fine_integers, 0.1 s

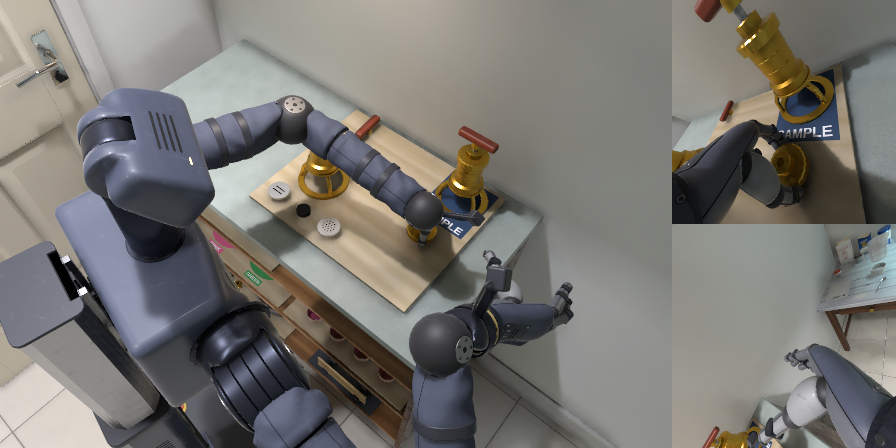R 456 -331 352, 75 56 -36, 51 -83 -22, 96, tips 15 -12 123, 21 106 124, 4 106 125, -13 107 122, -28 104 102. L 578 -31 28, 0 0 -100, -72 -70 0, 62, tips 15 -9 125, 24 -86 126, 6 -86 125, -10 -40 65, -21 -39 58. Base. Camera -1 -492 1030, 35 47 -81, 80 -59 0
45563,-33149,35165,-22062,-4464,-14008,9600,1493,-1202,12307,2112,10564,12424,394,10633,12532,-1255,10668,12163,-2816,10435,10223,57804,-3104,2783,28925,-12244,-23,6227,1545,-894,12464,2357,-8612,12590,600,-8630,12526,-1020,-4024,6469,-2116,-3923,5839,0,0,0

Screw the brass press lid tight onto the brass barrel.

45564,-33121,35174,-22063,-4467,-14010,9600,1492,-1200,12307,2112,10562,12425,393,10631,12533,-1256,10666,12164,-2816,10434,10224,57812,-3101,2805,28926,-12244,-19,4611,1759,-4346,11765,2257,-6888,12393,600,-6530,12025,-1017,-4019,6110,-2003,-3922,5480,-9,-1,2
